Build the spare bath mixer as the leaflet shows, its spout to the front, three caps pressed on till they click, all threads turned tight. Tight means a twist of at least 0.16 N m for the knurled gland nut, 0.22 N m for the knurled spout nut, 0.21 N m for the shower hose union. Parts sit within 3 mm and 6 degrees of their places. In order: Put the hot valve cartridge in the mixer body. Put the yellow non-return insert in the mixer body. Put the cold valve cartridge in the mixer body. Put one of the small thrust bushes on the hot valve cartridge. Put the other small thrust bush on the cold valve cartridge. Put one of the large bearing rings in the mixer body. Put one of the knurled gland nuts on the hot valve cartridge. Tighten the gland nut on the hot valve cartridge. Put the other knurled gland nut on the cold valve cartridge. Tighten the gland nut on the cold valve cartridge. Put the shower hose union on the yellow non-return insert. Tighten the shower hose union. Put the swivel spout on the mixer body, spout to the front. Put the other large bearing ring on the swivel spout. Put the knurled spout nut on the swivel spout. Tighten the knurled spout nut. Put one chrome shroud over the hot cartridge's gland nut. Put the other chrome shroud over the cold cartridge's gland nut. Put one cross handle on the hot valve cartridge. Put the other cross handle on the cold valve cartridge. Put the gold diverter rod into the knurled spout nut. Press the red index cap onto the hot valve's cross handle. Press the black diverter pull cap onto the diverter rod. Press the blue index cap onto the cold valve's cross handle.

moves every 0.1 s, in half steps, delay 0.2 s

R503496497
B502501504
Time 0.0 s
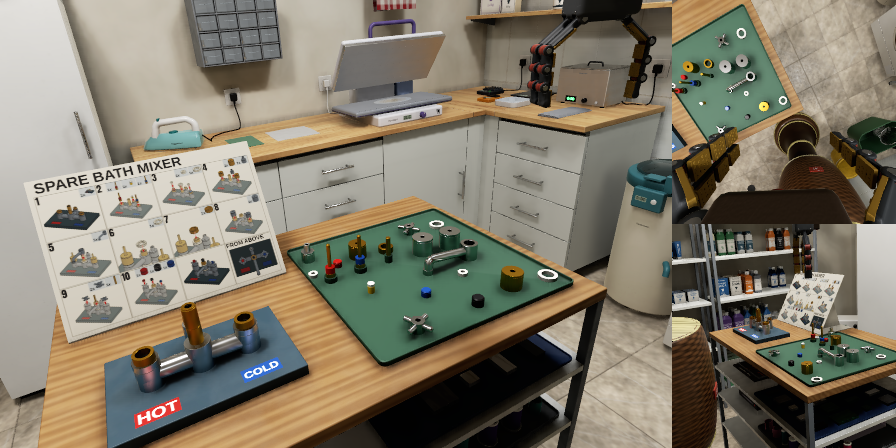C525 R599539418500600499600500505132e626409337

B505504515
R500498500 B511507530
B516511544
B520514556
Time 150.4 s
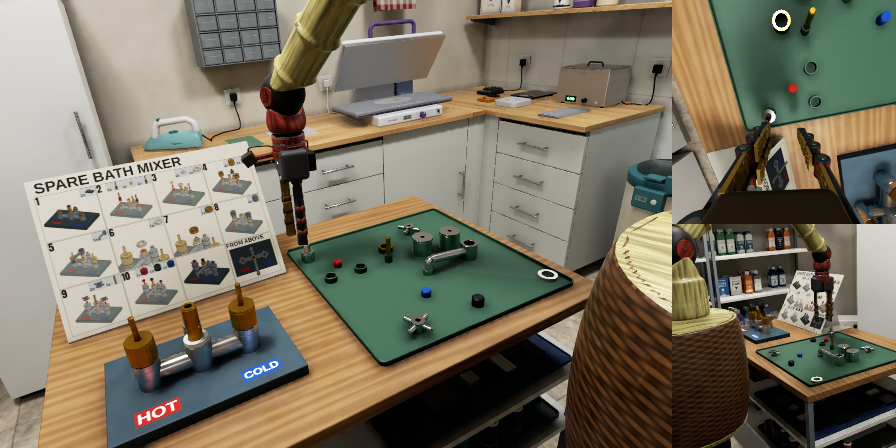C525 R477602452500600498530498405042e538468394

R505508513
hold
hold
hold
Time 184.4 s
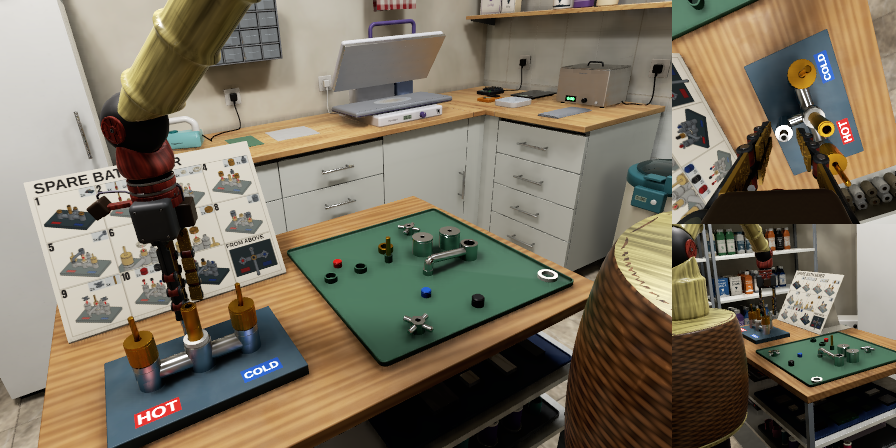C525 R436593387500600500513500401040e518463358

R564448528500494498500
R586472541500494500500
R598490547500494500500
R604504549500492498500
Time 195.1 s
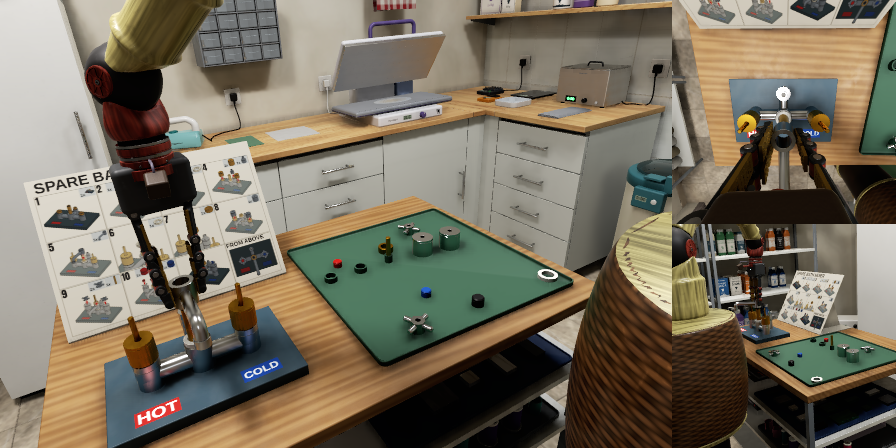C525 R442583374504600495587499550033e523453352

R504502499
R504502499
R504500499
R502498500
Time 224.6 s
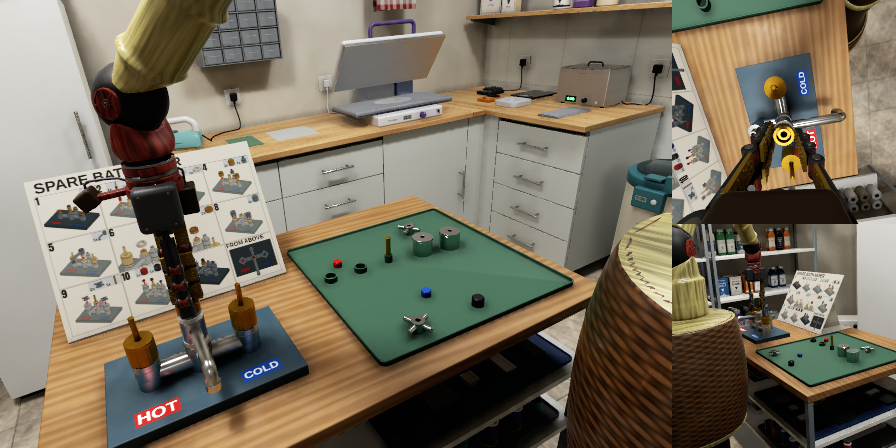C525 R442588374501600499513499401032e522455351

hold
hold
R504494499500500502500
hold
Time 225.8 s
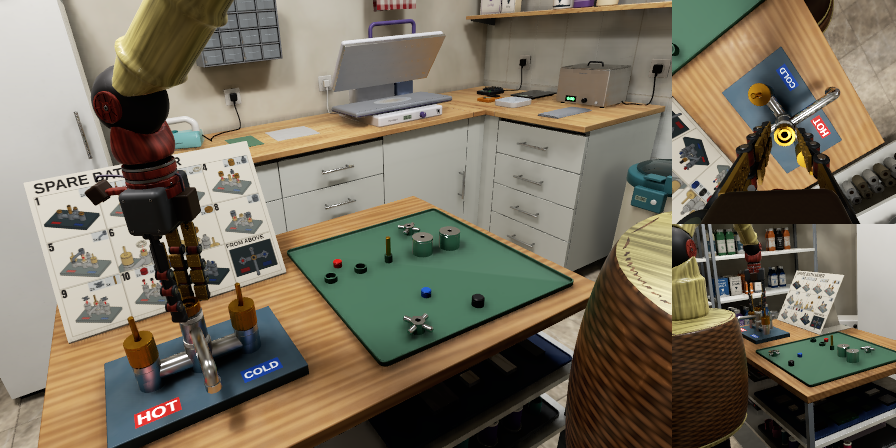C525 R442589374501600500493500400041e523455351

R504496499498392500500
R504496499498392500500
R504494499500392500500
R504496499500392500500
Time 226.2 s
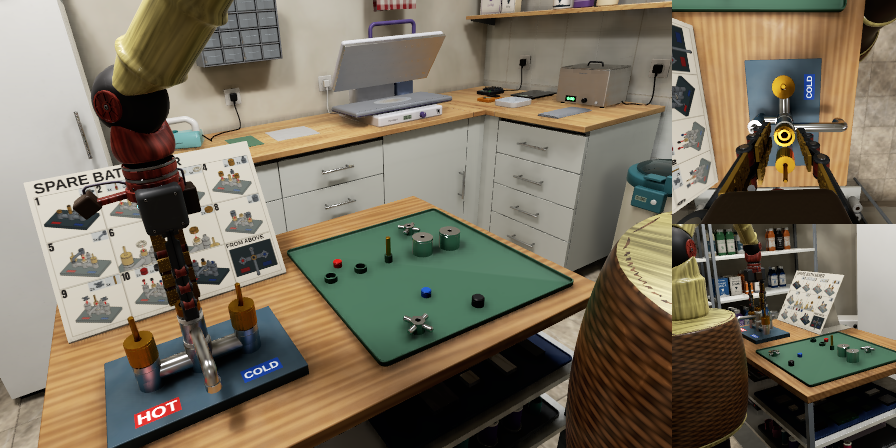C525 R442589374501600500564499423041e523455351

R504496499500392500500
R504496499500392500500
R504494499500392500500
R504494499500392500500
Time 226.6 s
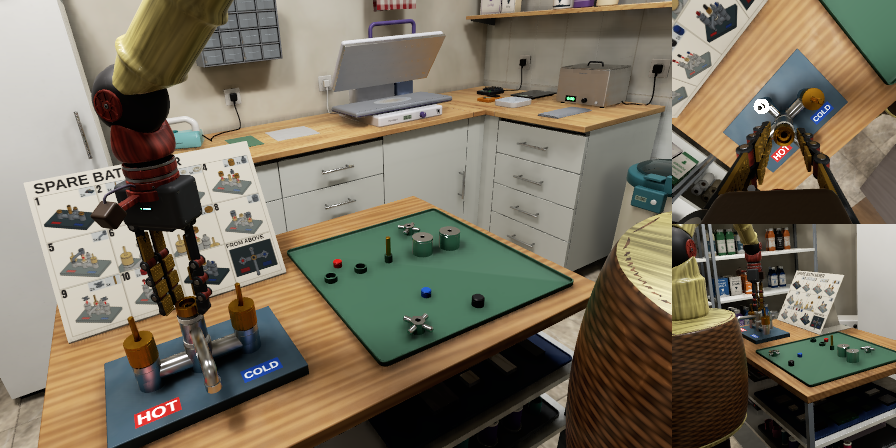C525 R442589374501600500600499491041e523455351

R502494500500392500500
R502496500500392500500
R502496500500392500500
R504496499500392500500
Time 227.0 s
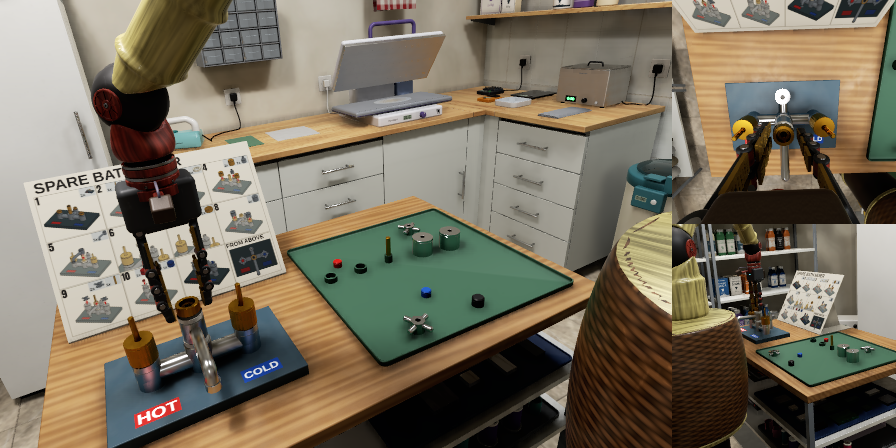C525 R442589374501600500577499564041e523455351

R504496499498392500500
R504496499498392500500
R504496501500392500500
R502496501500392502500
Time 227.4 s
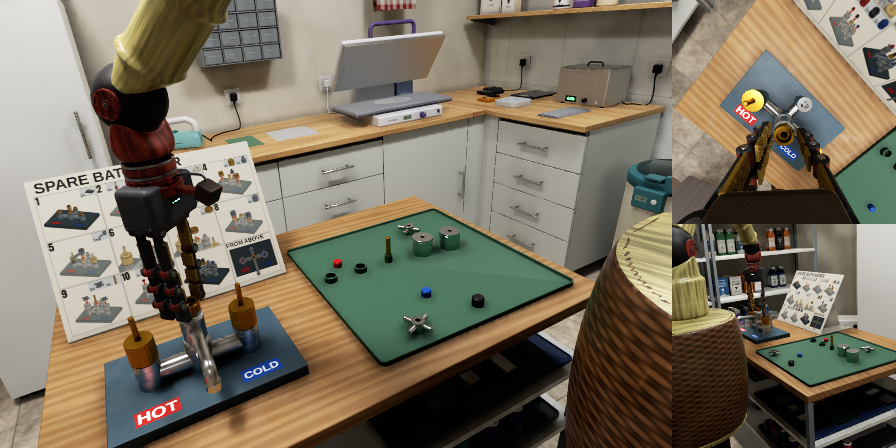C525 R442589374501600499510500600041e523455351

R504496499500392502500
R504496499500392500500
R504496499500392500500
R502496500500392500500
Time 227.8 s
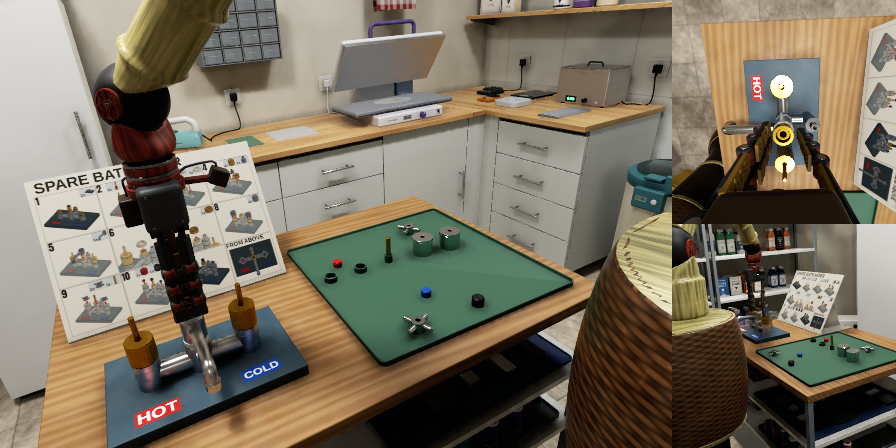C525 R442589374501600500437501577041e523454351

R502496500500392500500
R503496497500392500500
R504496499500392502500
R504496499500392502500
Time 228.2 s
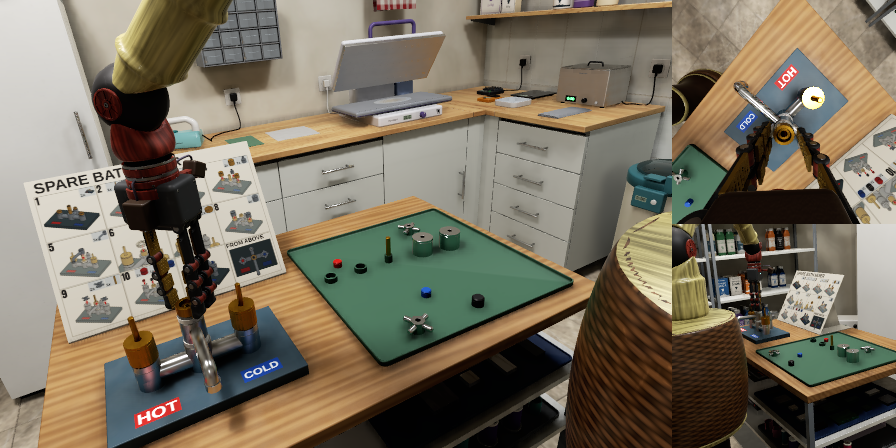C525 R442589375501600500400501510041e523455351

R504496499500392500500
R504496499500392500500
R502496500500398500460
R502496500500430500500
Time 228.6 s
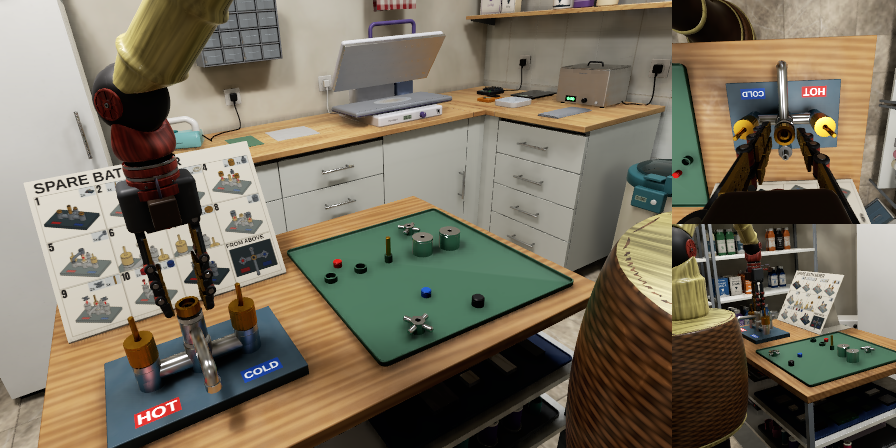C525 R442589374501600500423501437041e523455351

R504496499500468500500
hold
hold
hold
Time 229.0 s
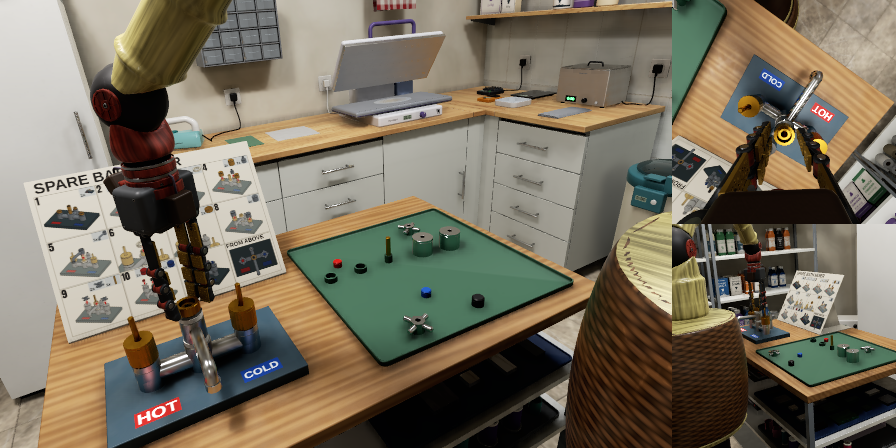C525 R442589374501600500455501411040e523455351

R504496501500500500500
hold
hold
R504496501500542500500
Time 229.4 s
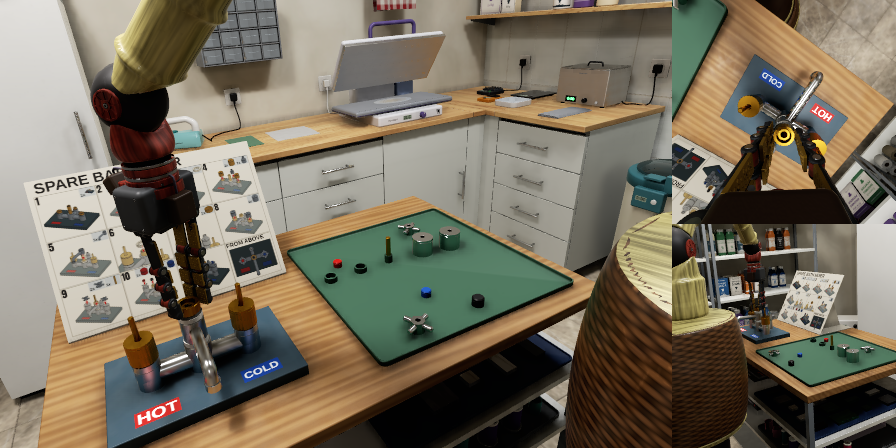C525 R442589374501600500455500411032e523455351

R504496501500586500500
R504496501500608500500
R504496501500610500500
R504496501500610500500
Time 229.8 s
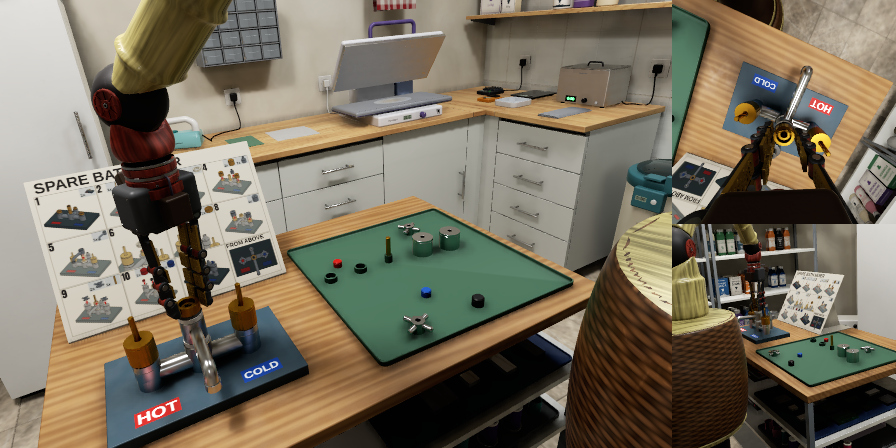C525 R442589374501600500425501434032e523455351

R504496501500610500500
R504496501500610500500
R504496501500610500500
R504496501500610500500
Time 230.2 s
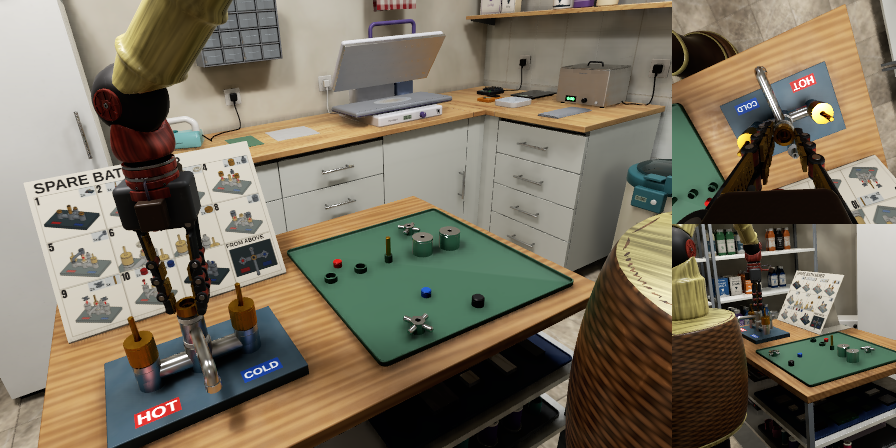C525 R442589374501600500400501506032e523455351

R504496501500610500500
R504496501500610500500
R504496501502610500500
R504496501502610500500
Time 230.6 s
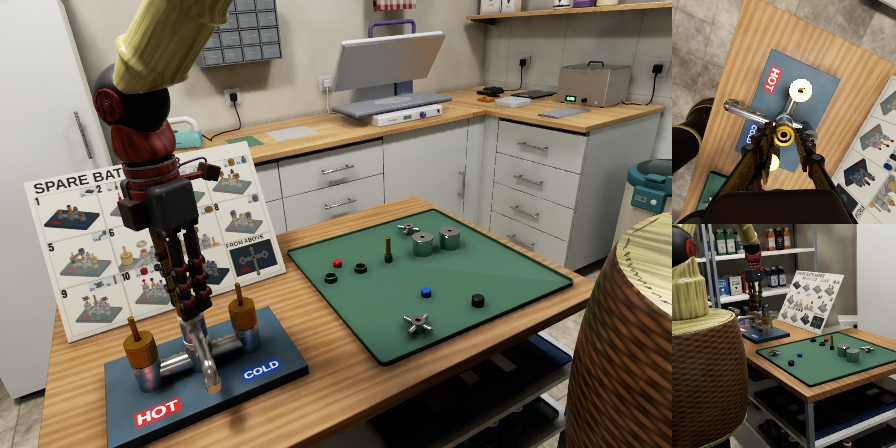C525 R442589374501600499434501575032e523455351

R504496501500610500500
R504496501500610500500
R504496501500610500500
R504496501500610500500
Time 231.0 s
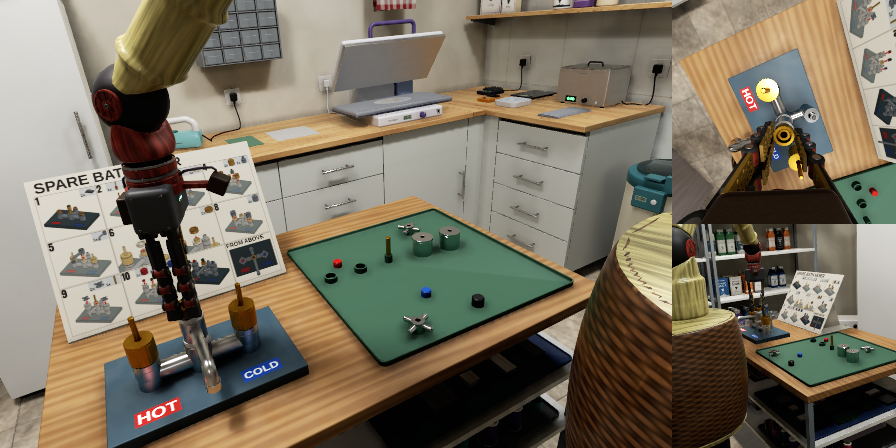C525 R442589374501600500506500600032e523455351

R504496501500610500500
R504496501500610500500
R504496501500610500500
R504496501500610500500
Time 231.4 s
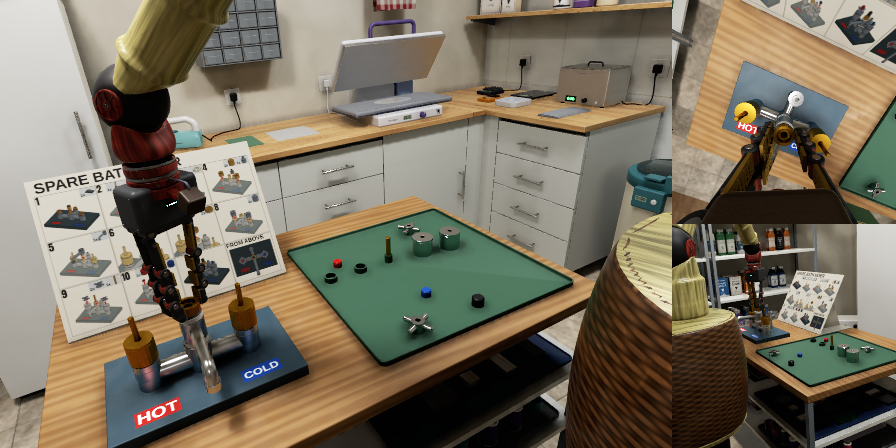C525 R442589374501600500575500567032e523455351

R504496501500610500500
R504496501500610500500
R504496501500612500500
R504496501500612500500
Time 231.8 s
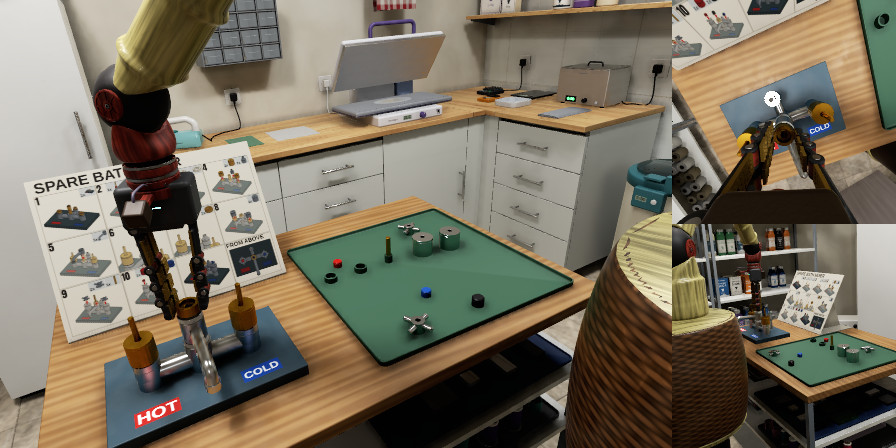C525 R442589374500600500600500495032e523455351

R504496501500610500500
R504496501500610500500
R504496501500610500500
R504496501500610498500
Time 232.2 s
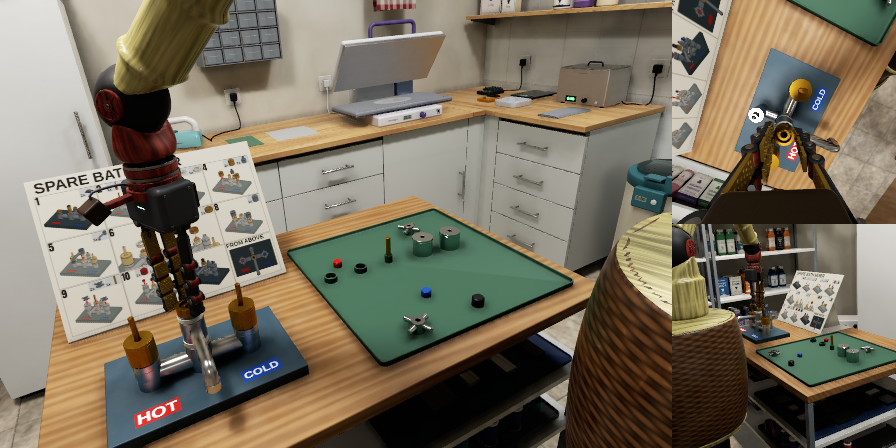C525 R442589374500600500566500425032e523454351

R504496501500604498510
R504496501500570500509
R504496501500534500500
hold
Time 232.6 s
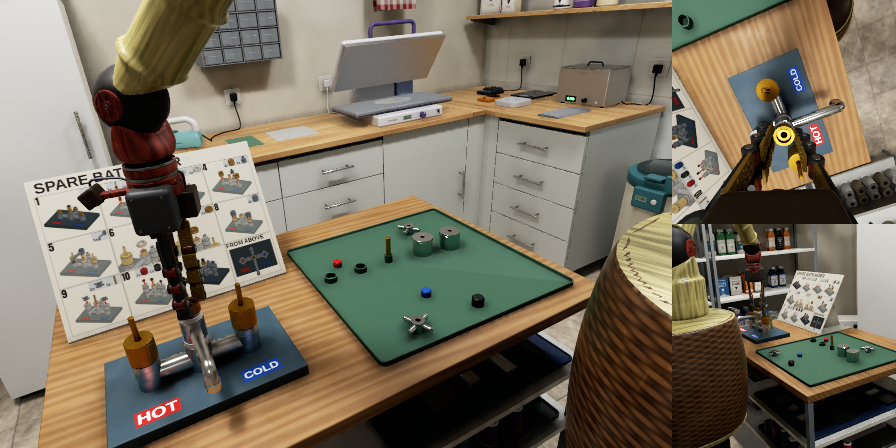C525 R442589374501600500499500400032e523455351

hold
hold
hold
hold
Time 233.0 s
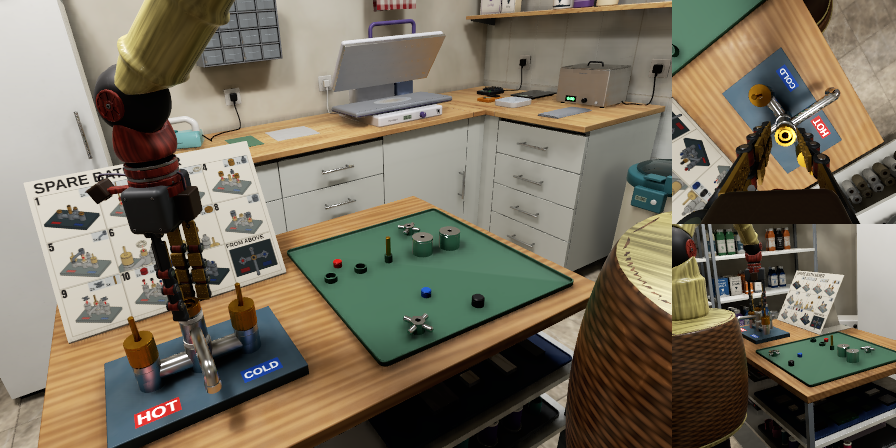C525 R442589375501600500490500400041e523455351

hold
hold
R502496500500456500500
R502496500500414500500
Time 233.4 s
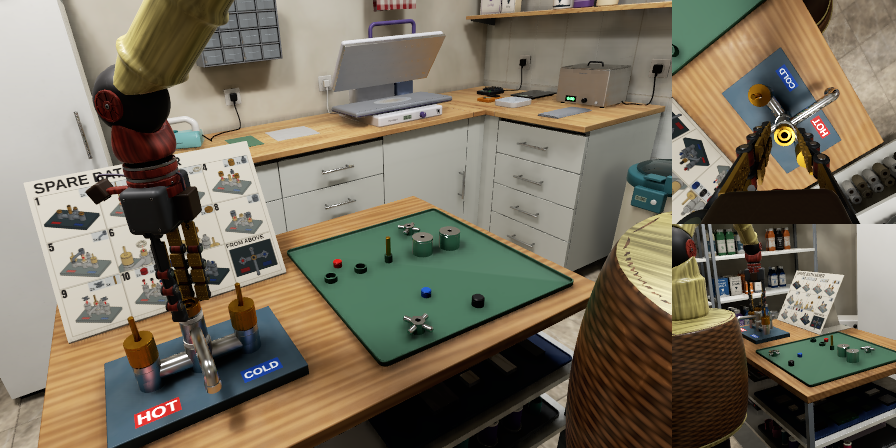C525 R442589374501600500491500400041e523455351

R502496500500394500500
R504496499500392500500
R504496499500392500500
R504496499500392500500
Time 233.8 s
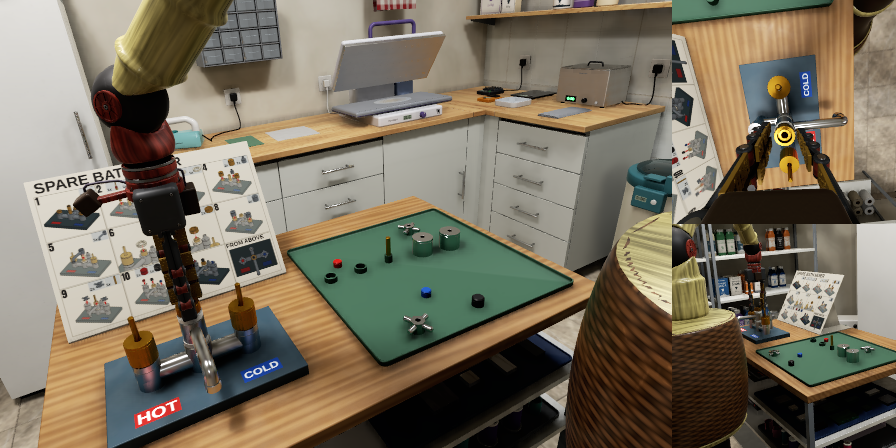C525 R442589374501600500556499417041e522455351

R504496499498392500500
R504496499498392500500
R504496499500392500500
R502496500500392502500
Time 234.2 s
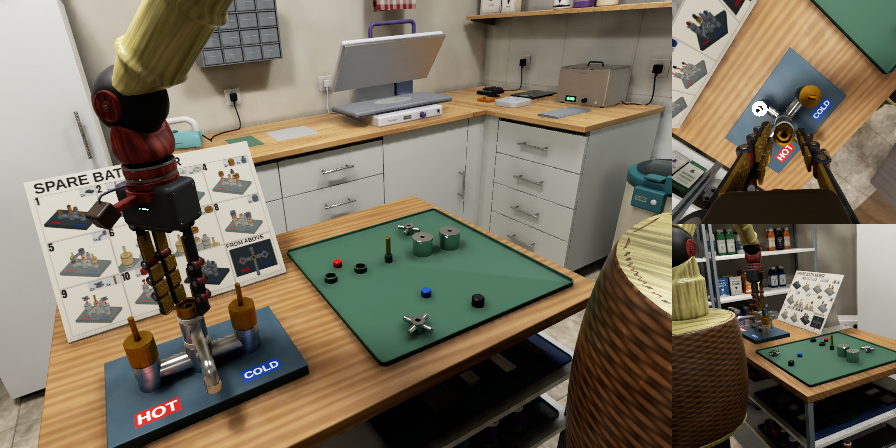C525 R442589374501600499598499481041e523455351

R502496500500392500500
R504496499500392500500
R504496499500392500500
R504496499500392500500
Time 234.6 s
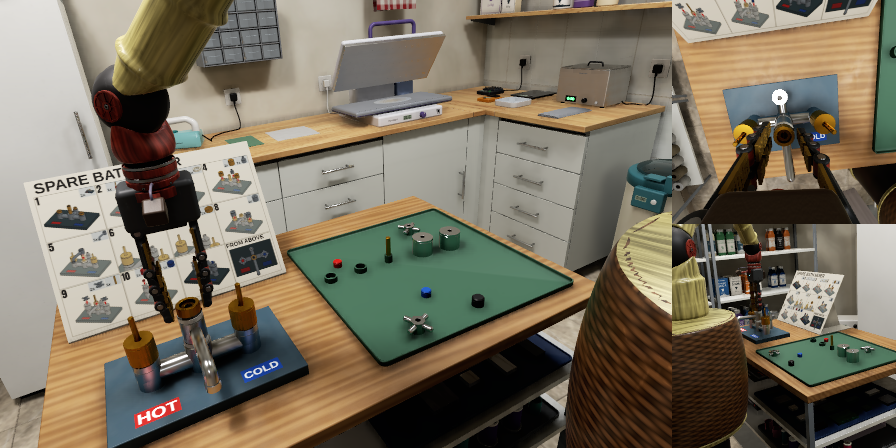C525 R442589374501600500583499556041e522455351

R504496499500392500500
R504496499500392500500
R502496500500392500500
R502496500500392500500
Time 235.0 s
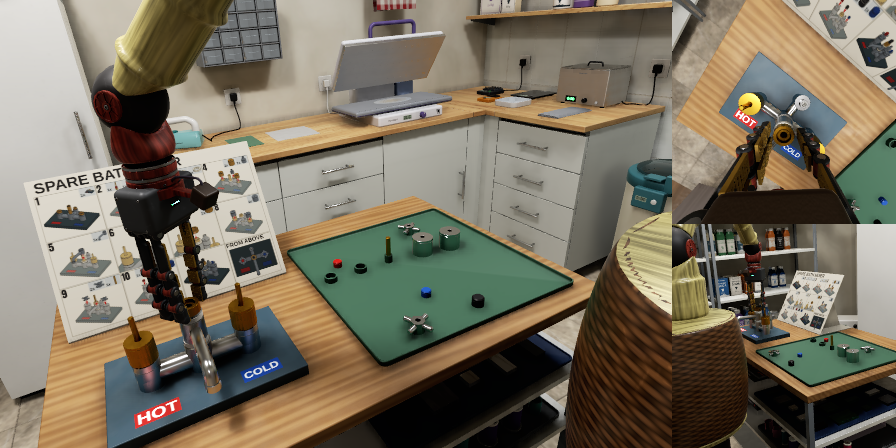C525 R442589374501600500520500598041e523455351

R504496499500392500500
R504496499500392500500
R504496499500392500500
R502496500498392500500
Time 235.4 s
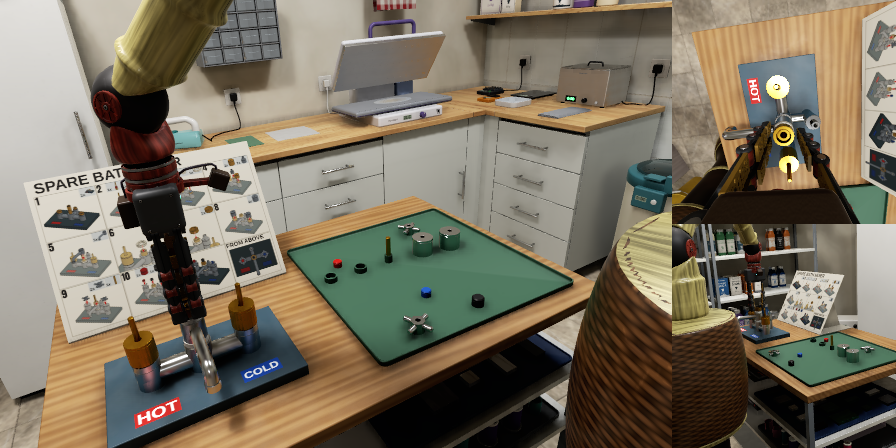C525 R442589374501600500445501583041e522455351

R502496500498392500500
R504496499500392502500
R504496499500392502500
R504494499500392500500
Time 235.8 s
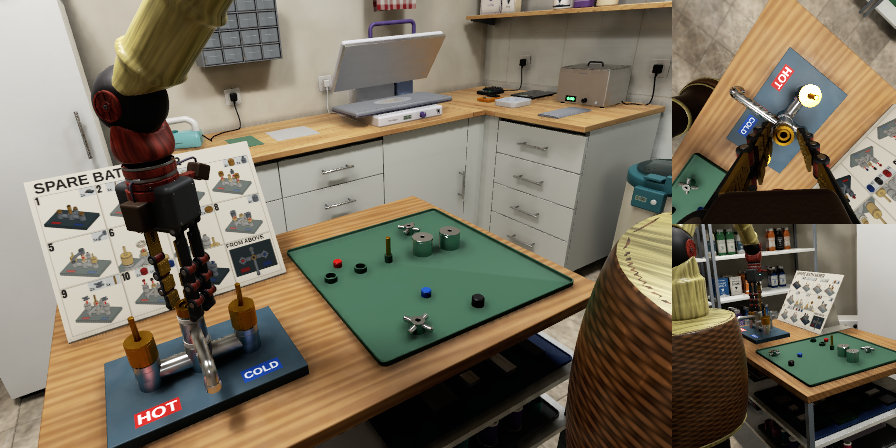C525 R442589374501600500402501520041e522455351

R504496499500392500500
R502496500500392500500
R504496499500392500500
R504496499500398500460
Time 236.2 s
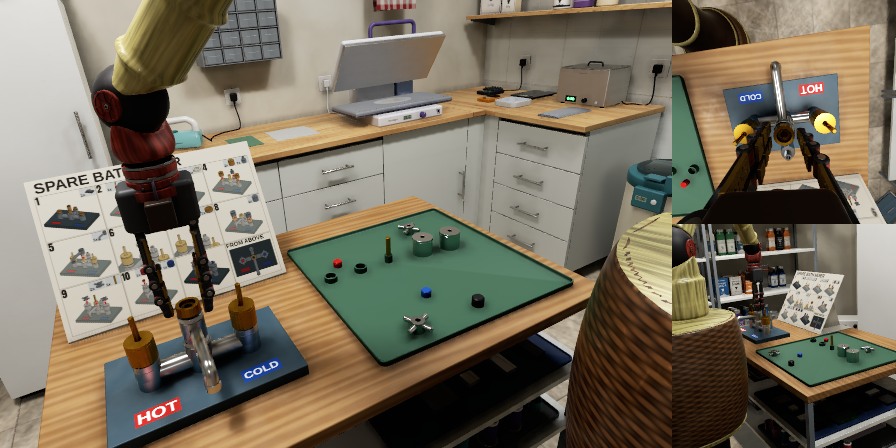C525 R442589374501600500417501445041e522455351

R504496499500430502500
R504496499500468502500
R504496499500492500500
hold
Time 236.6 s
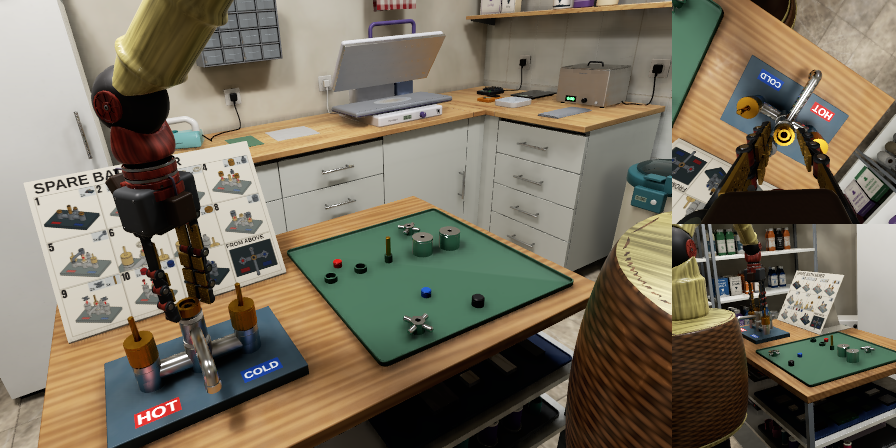C525 R442589374500600500455500411041e523455351

R502496500
hold
hold
hold
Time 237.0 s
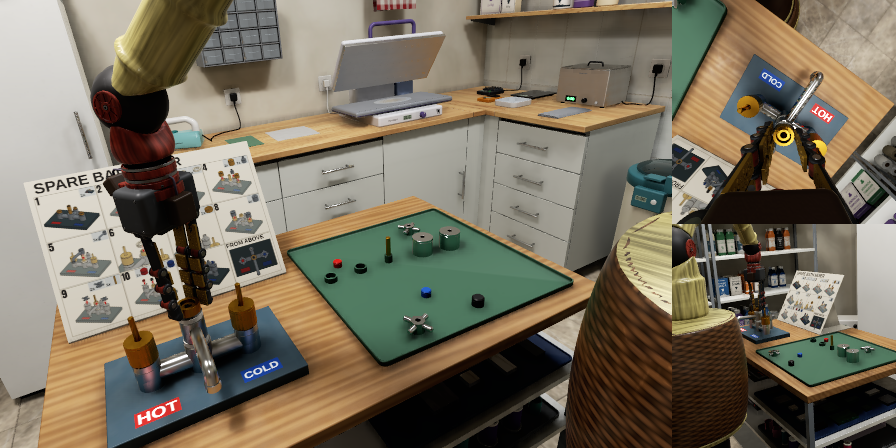C525 R442589374501600500455501411032e522455351

R502496501500542500500
R502496501500586500500
R502496501500608500500
R502496501500610500500
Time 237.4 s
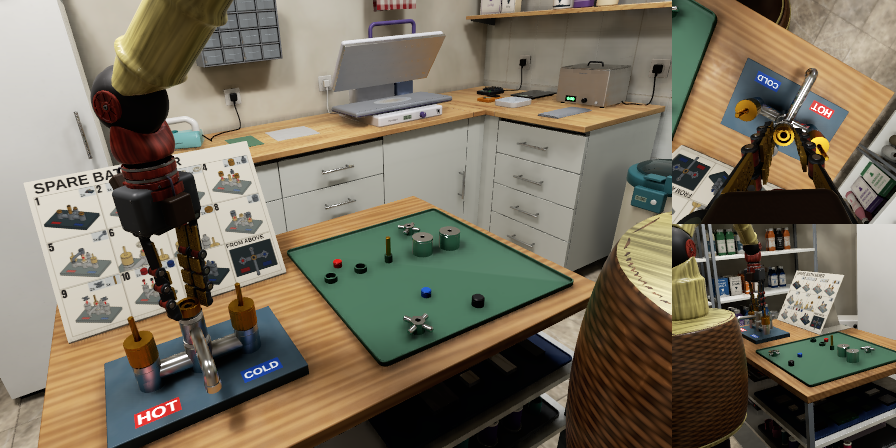C525 R442589374501600500431501427032e522455351

R504496501500610500500
R504496501500610500500
R504496501502610500500
R504496501502610500500
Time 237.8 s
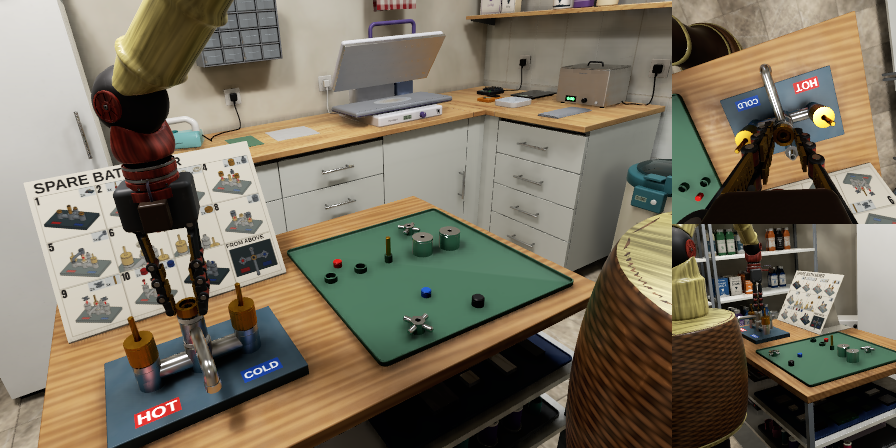C525 R442589374501600499400501497032e522455351

R504496501500610500500
R504496501500610500500
R504496501500608500500
R504496501502608500500
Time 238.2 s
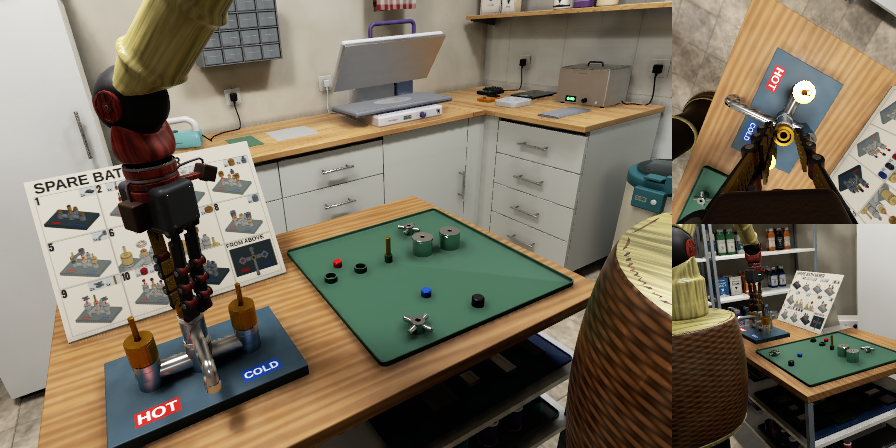C525 R442589374501600499427501569032e523455351

R504496501502610500500
R504496499500610500500
R504496499500610500500
R504496499500610500500
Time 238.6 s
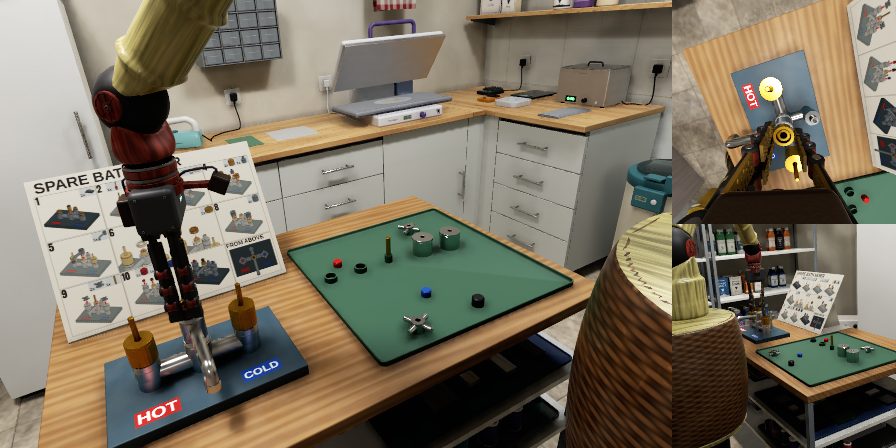C525 R442589374501600500497500600032e523455351

R504496499500608500500
R504496499500608500500
R504496499500608500500
R504496499500608500500
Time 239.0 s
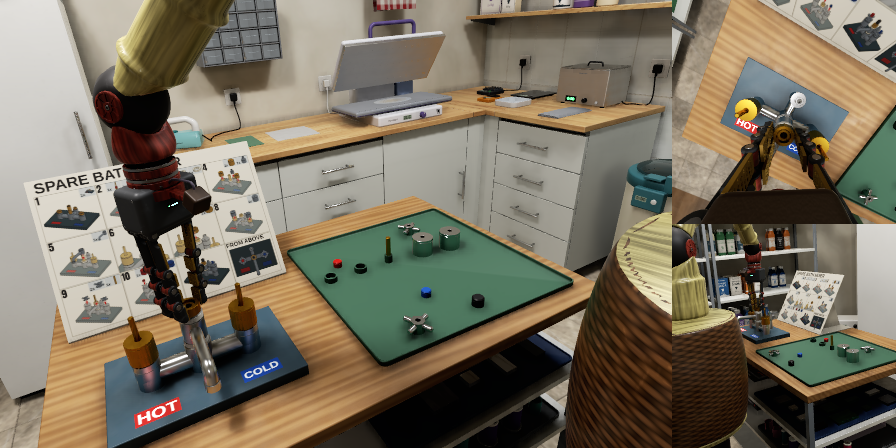C525 R442589374501600500569500573032e523455351

R504496499500608500500
R502496500500610500500
R502496500500610500500
R502496500500608500500
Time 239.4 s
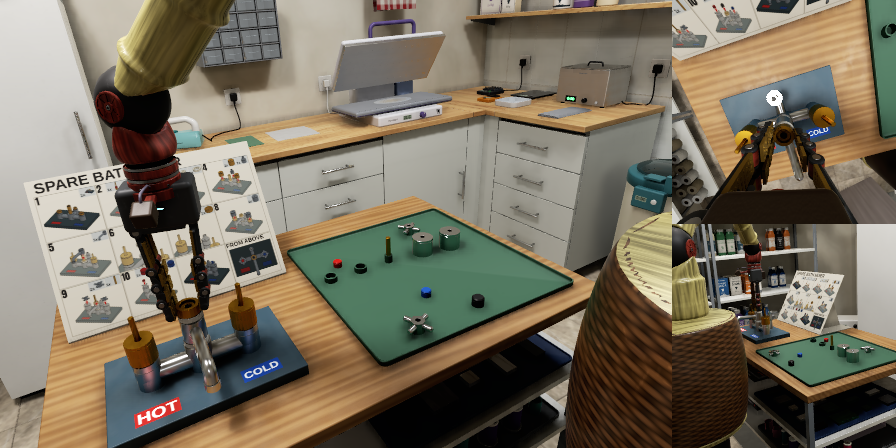C525 R442589374501600500600500503032e523455351

R502496500500608500500
R502496500500608500500
R502496500500608500500
R502496501500608500500
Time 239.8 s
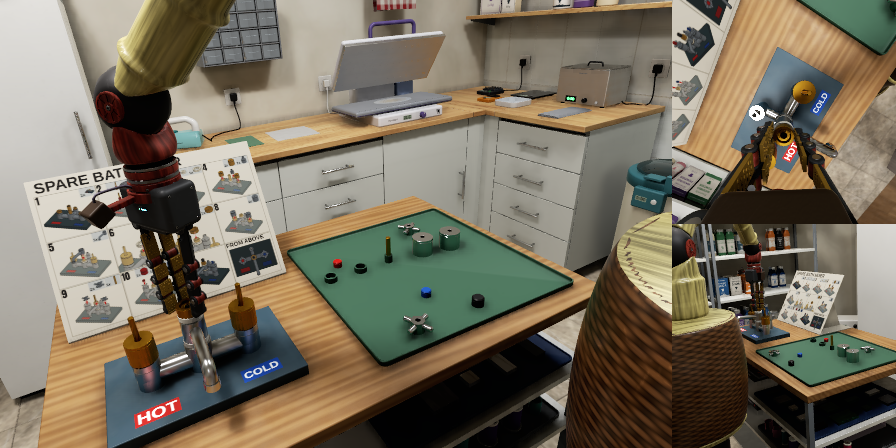C525 R442589374500600500573500431032e523455351

R502496501500608500500
R502496501500602500510
R502496501500570500509
R502496501500532500500
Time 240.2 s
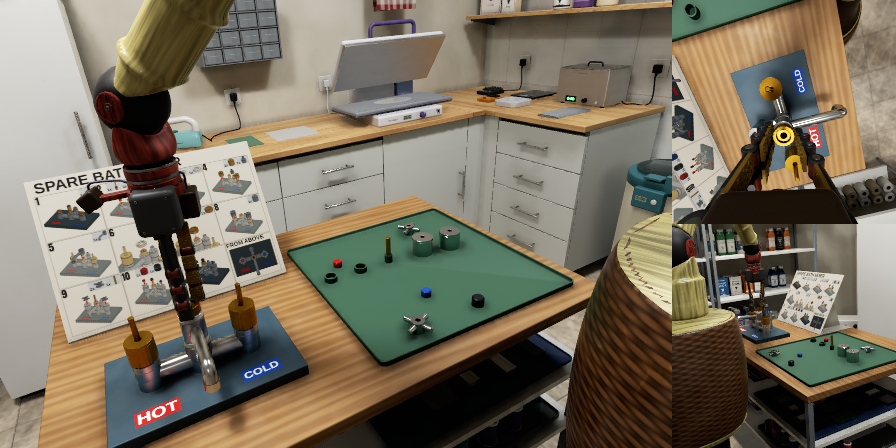C525 R442590374500600500505500400032e523455351

R502496501500510500500
hold
R504496499
hold
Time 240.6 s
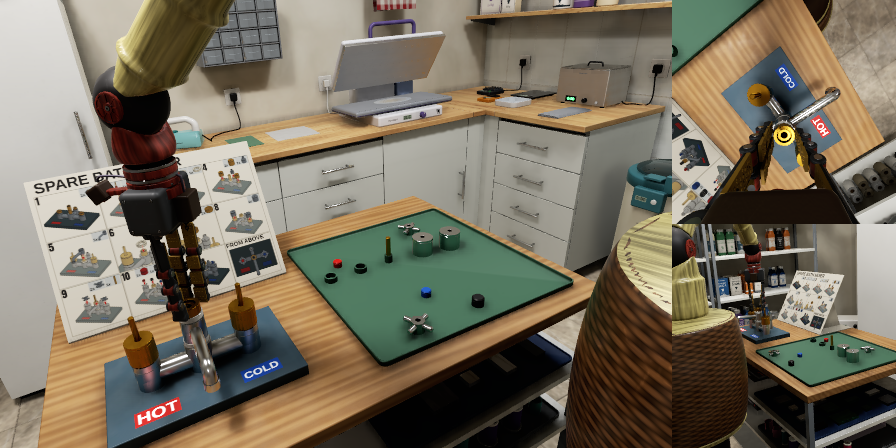C525 R442590375501600500490500401041e522455351

hold
hold
hold
hold
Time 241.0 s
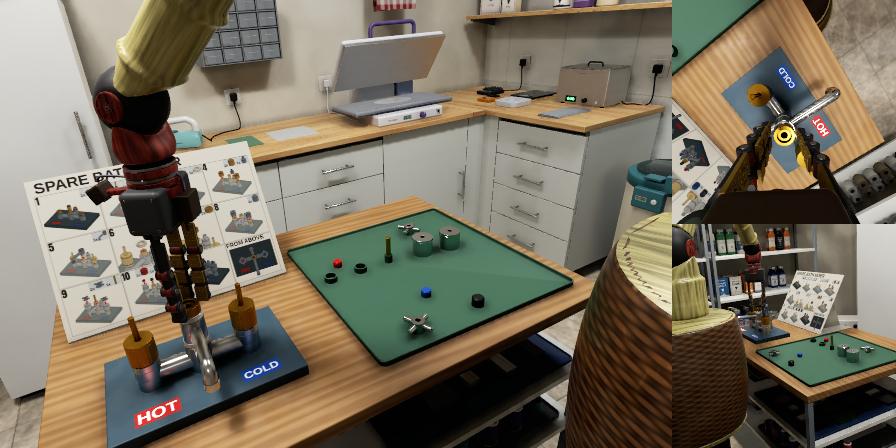C525 R442589374501600500490500401041e523455351

R504496501500456500500
R504496501500412500500
R504496499500392500500
R502496500500392500500
R502496500500392500500
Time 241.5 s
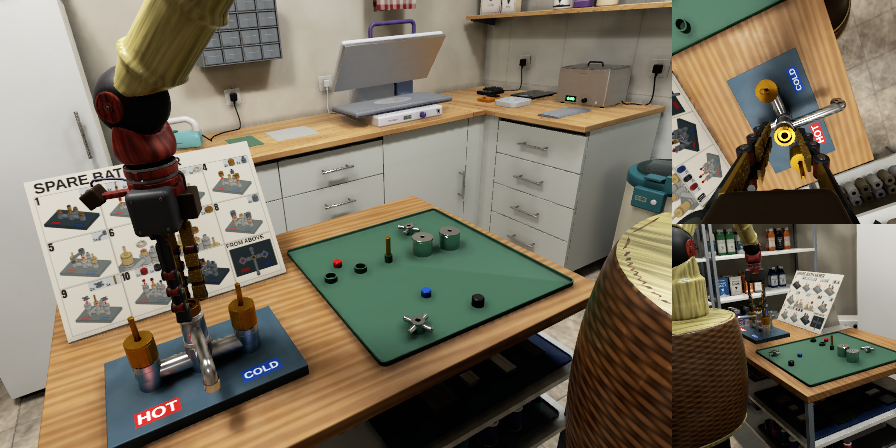C525 R442589375501600500530500404041e523455351

R504496499500392500500
R504496499500392500500
R504496499500392500500
R504496499500392500500
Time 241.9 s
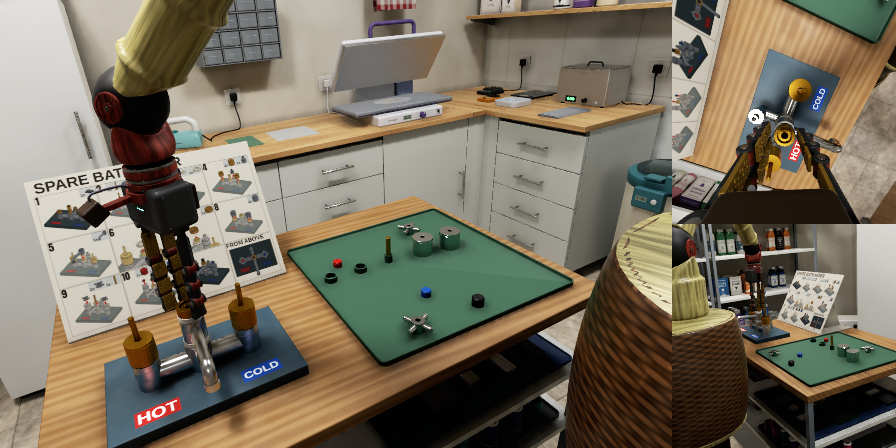C525 R442590374501600500588499453041e522455351

R504496499500392500500
R502496500500392500500
R502496500500392500500
R504496499500392500500
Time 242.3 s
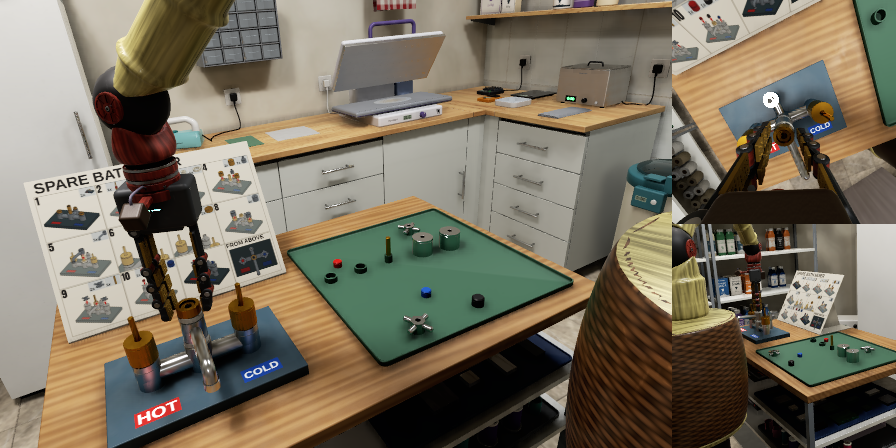C525 R442590374501600500596499529041e522455351

R504496499500392500500
R504496499500392500500
R504496499500390500500
R504496499500390500500
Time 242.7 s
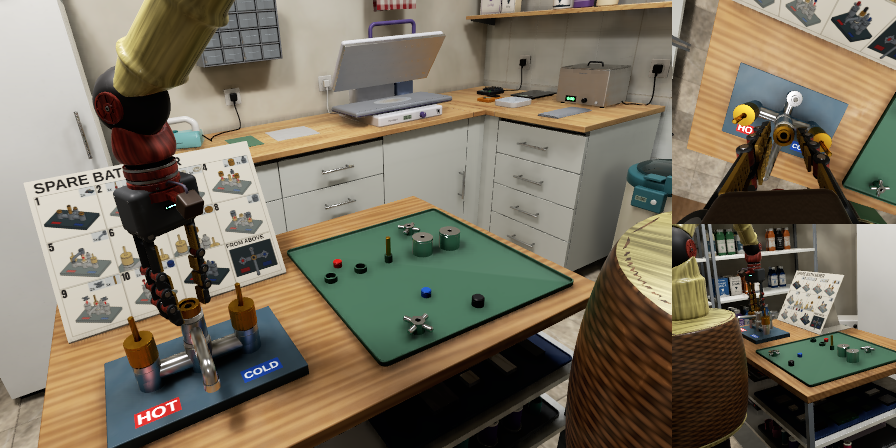C525 R442590374501600500547500588041e522455351

R502496500500392500500
R502496500500392500500
R502496500500392500500
R504496499500392500500
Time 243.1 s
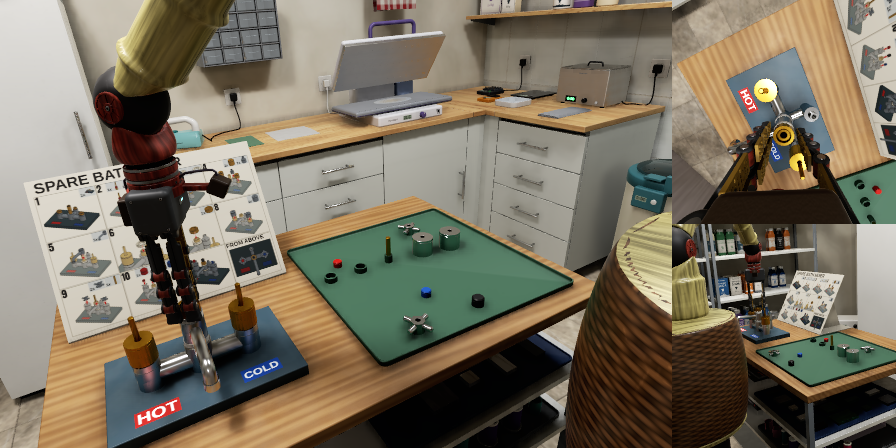C525 R442590374501600500471500596041e522455351

R504496499500392500500
R504496499500392500500
R504496499500392500500
R504496499500392500500
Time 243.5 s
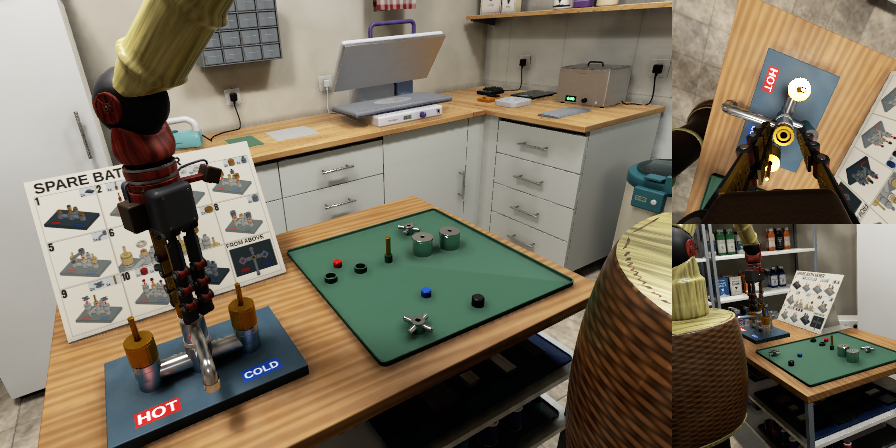C525 R442590374501600500412501547041e522455351

R504496499500392500500
R502494500498392500500
R502494500499392502500
R502496501500392502500
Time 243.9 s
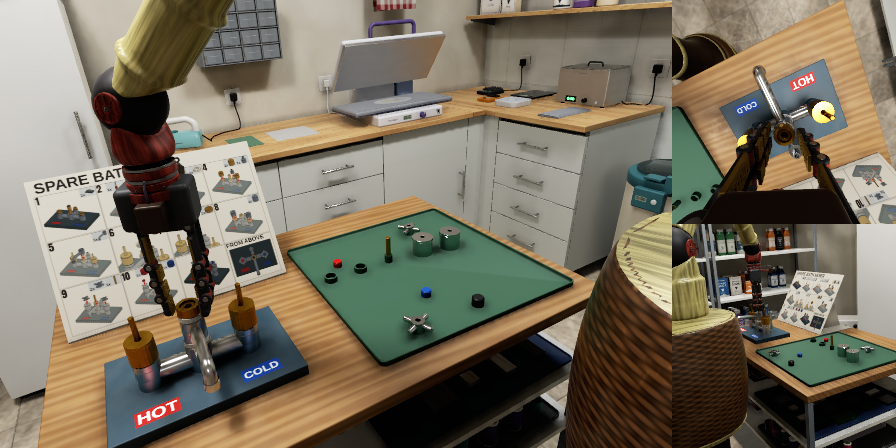C525 R442590374501600500404501471041e522455351

R504496499500398500460
R503496497500430500500
R504496499500468500500
hold
